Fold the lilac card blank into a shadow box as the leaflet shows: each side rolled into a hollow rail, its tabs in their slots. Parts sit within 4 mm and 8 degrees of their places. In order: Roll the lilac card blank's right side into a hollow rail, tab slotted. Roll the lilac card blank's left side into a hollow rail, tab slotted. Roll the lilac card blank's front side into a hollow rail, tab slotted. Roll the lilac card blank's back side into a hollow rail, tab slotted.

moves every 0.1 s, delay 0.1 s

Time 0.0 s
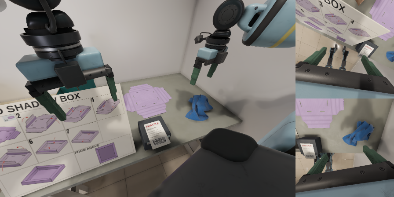C541 R560558344500600499584500554110e621516299 L466548293501600500584499554110e412507239

hold
R500497500 L500497500e499503502
R500491500e500489497 L500491500e499505505
R500483500e500479496 L501483499e500502507
R500476499501500500500e500472495 L501477499501500501500e501496506
R500471499e499468494 L500471500e503490504
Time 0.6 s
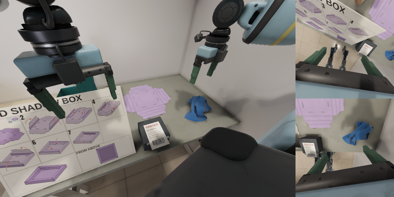C541 R559557345500600500584500554110e620514299 L465547294500600501584499554110e411513243

R501475500e499471495 L500475500e503488502
R500479500500500501500e499474496 L500479500e503487501
R500481500e500475496 L500481500e502486500
R500480500e499473497 L500480500e503485499
R500478500e498471497 L500478500e504483498
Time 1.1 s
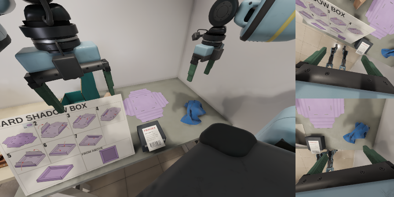C541 R557557349499600500584500554110e617511300 L463546297500600501584499554110e410518247

R500479500e498471497 L500479500e504484498
R500482500e498471497 L500483500e504486498
R500489501499500499500e497473498 L500490501e503489497
R499498501e497484501 L499498501499500499500e501498500
L499502501e500504501
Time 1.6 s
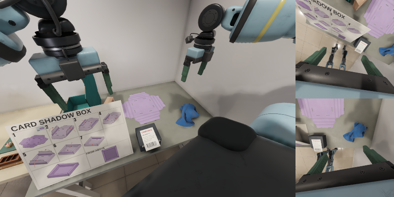C541 R553562355500600500584500554110e612510305 L459552303501600500584499554110e408524252

L499502501
hold
hold
R500499500
B506504500
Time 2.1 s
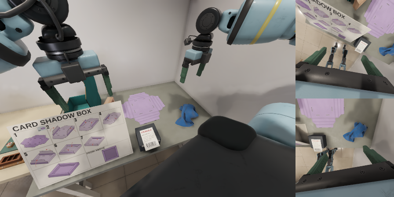C541 R553562355500600500584500554110e612510305 L459552303501600500584499554110e408525252

B518512501
B530519501
B536523501
B533522501
B524516501
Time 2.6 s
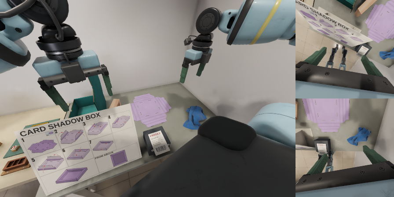C541 R553562354500600499584500554110e614510304 L459552303501600500584499554110e409525251

hold
hold
hold
hold
hold
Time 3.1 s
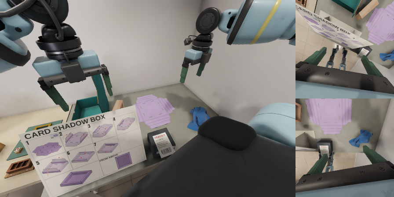C541 R553562355500600500584500554110e611510305 L459552303501600500584499554110e407525252

hold
hold
hold
hold
R500500500
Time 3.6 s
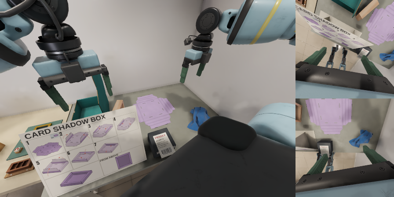C541 R553562355500600500584500554110e612510305 L459552303501600500584499554110e408525252

R501500500
R503500500500501501500 L500500500
R505500500500502501500
R507500501500502501500e505502496
R508500501500502501500e506502495
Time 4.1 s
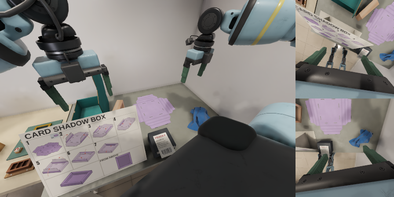C541 R555562355499600500585501552110e614511304 L459552303501600500584499554110e408525252

R508500500500503502500e507504495
R510501500500504502500e509506494
R511501500500504503500e509507494
R511502500500503503500e510508494
R511502500499503503500e510510494
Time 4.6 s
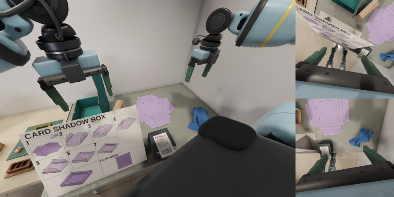C541 R560563355494600500588505547110e619515301 L459552303501600500584499554110e408525252

R511503499499504503500e510511494
R511505499499504504500e511513494
R510505499499504504500e511514494
R509507499499504504500e510515495
R507508498498503505500
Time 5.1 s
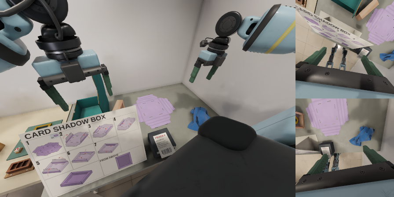C541 R566566354487599499591513540110e624522298 L459552303501600500584499554110e408525252

R504507498498502505500
R502509499498502505500e507518499
R500510499498501505500e506521501
R498510499498501505500e505521501
R495510498498500505500e503521503
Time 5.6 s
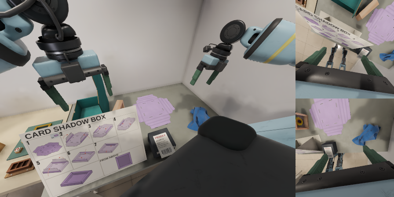C541 R567571354477597495590523536110e628533298 L459552303501600500584499554110e408525252

R492509498498499505500e501521505
R489509499498498505500e498520508
R486509499498498505500e497520509
R483507500498497504500e495518510
R481504500499496504500e494514512
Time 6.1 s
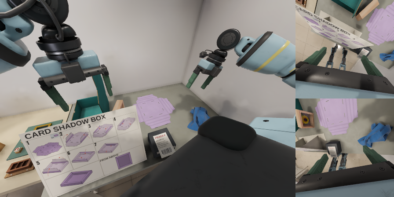C541 R560575353468594491586533539110e627543302 L459552303501600500584499554110e408525252

R479505499499496503500
R476502498499495503500
R474502498499494502500e488509515 Le499499500
R473501497499494502500e487505516
R469500496500494501500e484502518
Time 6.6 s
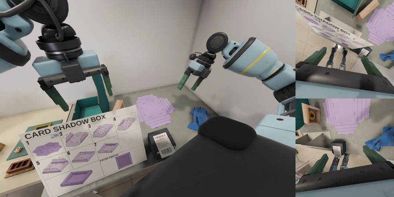C541 R548577352464592486581538546110e621549310 L459552304501600500584499554110e408525252

R468501495499494500500e482502519
R469498494499495500500e483497517
R470498492499495499500e481495517
R471496492500495498500e481492516
R473496492501495497500e481490515
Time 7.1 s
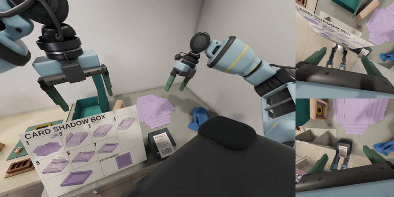C541 R531576349468593481576537553110e611547319 L459552304501600500584499554110e408525252

R475496491501495496500e482486513
R477495492502496496500e483484511
R480494493502497496500e484482509
R484495493502497495500e484482508
R486493494503498494500e484481507
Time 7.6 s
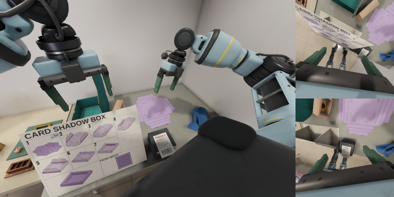C541 R519573344477596483575529560110e601538325 L459552303501600500584499554110e408525252

R488494495504499494500e486480505
R491494496504499494500e488480503
R493494497504499495500e489479501 Le500497499
R495495497504500495500e491480499
R497495498504501495500e491482499
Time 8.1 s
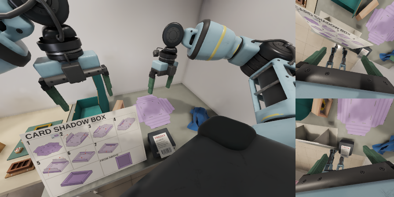C541 R515570342488599489576516563110e594528326 L459552303501600500584499554110e408525252

R498493500504501495500e492482498
R499494500504501495500e492481497
R500497500503501496500e494485497
R500494501503501497500
R501496501503502497500e495488497
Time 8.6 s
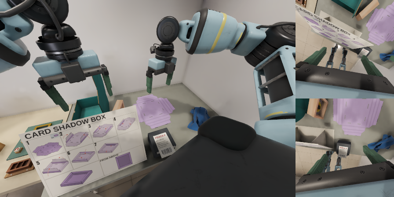C541 R514567342496600496578506562110e591519325 L459552304501600500584499554110e408525252

R501497501502502497500e496489497
R501497500502501498500
R501498500502500498500
R501499500e498495498
hold
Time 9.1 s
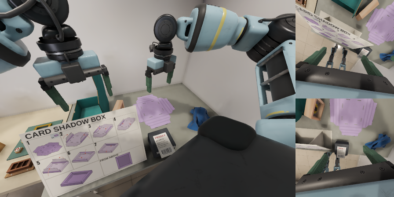C541 R514566342500600500579500561110e589515324 L459552303501600500584499554110e408525251

R500499500500501500500
hold
R500500500500500500500
hold
R497500499500500500492 L498501499500500500486
R487501495500499500500e489502506 L490502495500499500500e490496492
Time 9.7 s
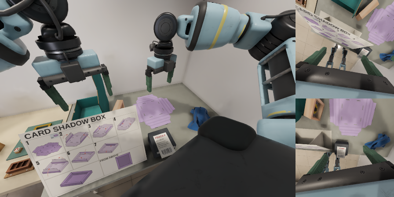C541 R514565342500600500580500560109e589514323 L459552303501600500584499554109e408525251

R474501490500499500486e478500509 L481503491500498500473e483491484
R460501484500499500500e466493508 L470504486500497500500e476488475
R451501480500498500492e457488506 L464506483500497500486e473488469
R447502478e450487504 L461507482500497500500e472487466
R447501478501499500493 L462505482500497500486e475492468
